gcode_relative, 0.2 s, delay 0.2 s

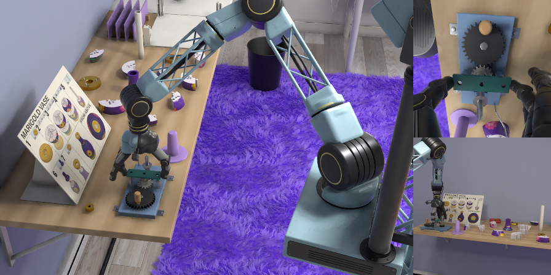R 695 -4 80, -1 -3 -100, 97 23 -2, 106, tips 0 -66 176, 30 96 176, 0 63 178, -30 96 176. Base. Camera -39 1374 1388, 28 -75 -60, -94 -35 0

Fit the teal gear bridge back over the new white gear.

G91 G1 X0.0 Y0.2 Z-5.7 A0.0 B0.0 C0.0 S91.3
